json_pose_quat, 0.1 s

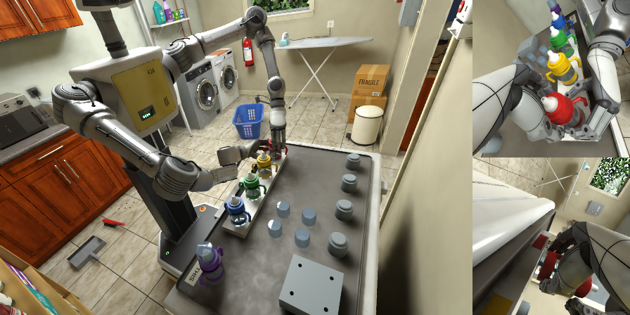R 524 233 51, 90 32 -30, -33 94 0, 50, tips 13 17 134, 25 84 135, 7 84 136, -11 84 131. L 534 239 119, -1 1 -100, -41 91 1, 66, tips 12 -10 134, 25 -92 135, 6 -92 135, -12 -93 131. Base. Camera 853 -500 658, -48 64 -60, 86 49 -16
{"right": {"position": [0.524, 0.233, 0.051], "rotation": [0.584, -0.137, 0.794, 0.100], "gripper": 0.050, "thumb": [0.013, 0.017, 0.134], "index": [0.025, 0.084, 0.135], "middle": [0.007, 0.084, 0.136], "ring": [-0.011, 0.084, 0.131]}, "left": {"position": [0.534, 0.239, 0.119], "rotation": [0.003, 0.210, -0.978, -0.005], "gripper": 0.066, "thumb": [0.012, -0.010, 0.134], "index": [0.025, -0.092, 0.135], "middle": [0.006, -0.092, 0.135], "ring": [-0.012, -0.093, 0.131]}, "base": [0.000, 0.000, 0.000]}

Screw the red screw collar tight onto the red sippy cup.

{"right": {"gripper": 0.036, "thumb": [0.016, 0.051, 0.125], "index": [0.024, 0.065, 0.131], "middle": [0.006, 0.074, 0.133], "ring": [-0.011, 0.079, 0.130]}, "left": {"position": [0.534, 0.236, 0.120], "rotation": [-0.002, 0.448, -0.894, 0.002], "index": [0.025, -0.093, 0.136]}}
